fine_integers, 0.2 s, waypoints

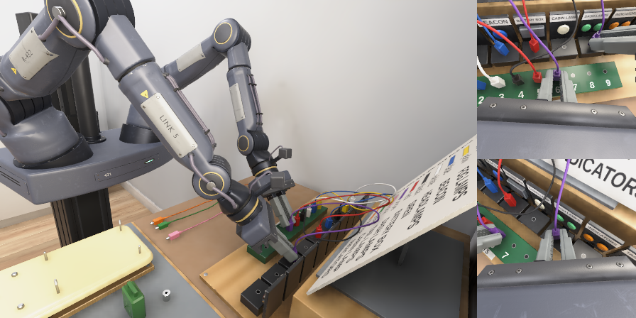R 675 -20 49, 64 34 -69, 47 -88 0, 11. L 636 82 50, 65 -31 -69, -44 -90 0, 11. Base. Camera 761 -419 382, -45 83 -34, 86 50 7
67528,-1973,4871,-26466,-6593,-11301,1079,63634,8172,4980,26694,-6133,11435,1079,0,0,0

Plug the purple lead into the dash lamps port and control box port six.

67518,-1959,4408,-26578,-6598,-10992,0,63626,8171,4420,26848,-6163,11152,0,7,3,-2
